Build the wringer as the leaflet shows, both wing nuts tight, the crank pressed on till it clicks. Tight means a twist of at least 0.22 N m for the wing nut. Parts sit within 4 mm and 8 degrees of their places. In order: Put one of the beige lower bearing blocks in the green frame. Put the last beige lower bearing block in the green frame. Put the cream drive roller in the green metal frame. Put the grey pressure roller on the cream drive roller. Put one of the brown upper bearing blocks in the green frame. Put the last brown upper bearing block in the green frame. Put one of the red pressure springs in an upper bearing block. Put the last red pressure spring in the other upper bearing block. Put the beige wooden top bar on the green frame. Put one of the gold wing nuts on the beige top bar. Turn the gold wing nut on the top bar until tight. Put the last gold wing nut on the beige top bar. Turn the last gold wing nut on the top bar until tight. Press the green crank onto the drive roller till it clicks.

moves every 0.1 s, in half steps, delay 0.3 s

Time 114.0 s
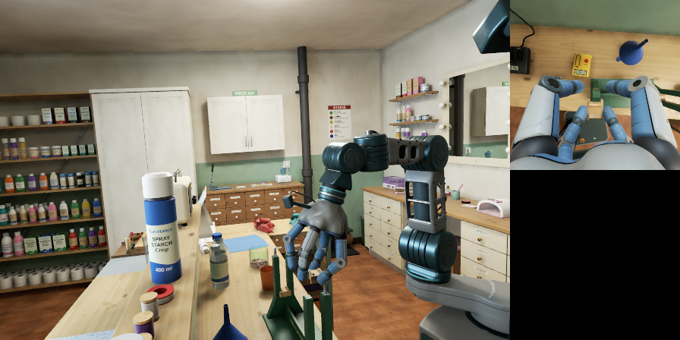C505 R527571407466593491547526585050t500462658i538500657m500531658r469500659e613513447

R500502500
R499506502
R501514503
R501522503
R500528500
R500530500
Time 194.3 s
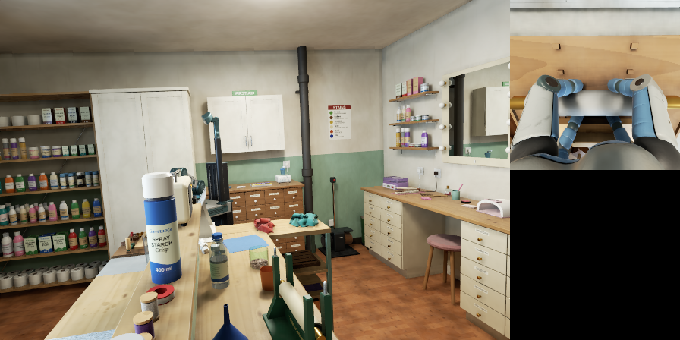C505 R349630672500600500442500418065t500459658i542500657m500543657r456500657e367547739

hold
Rt500518494
hold
hold
hold
R500496500
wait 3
R499492502
R499488502
R496476507498494499500
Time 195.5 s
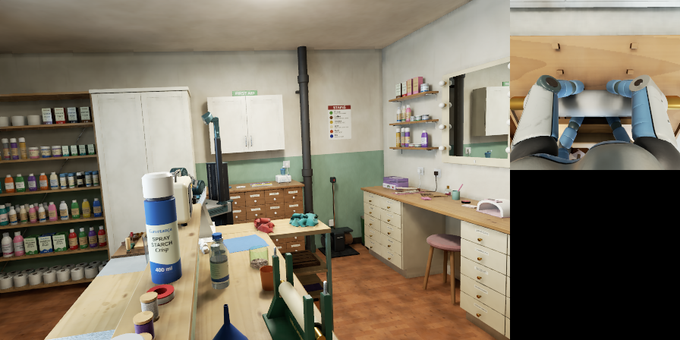C505 R349630671500600500442500418061t500461657i540500657m500541657r459500657e367547739

R492460516496486501500
R486438535494474504500
R482424553492462506500
R476418566491450508500
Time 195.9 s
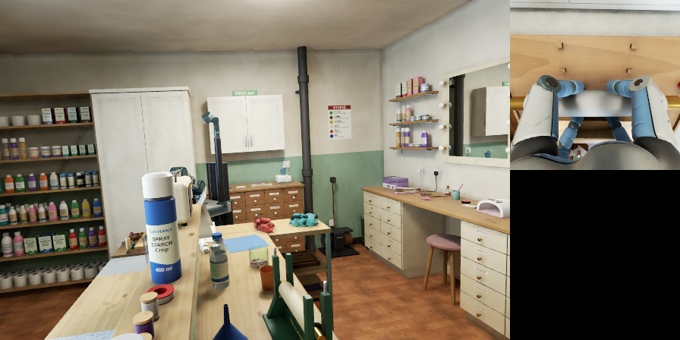C505 R348627672500600499445499417061t500461657i540500657m500541657r459500657e366546740

R470416577491442509500
R469416580492440512500
R470416583491438514500
R468416582492438516500
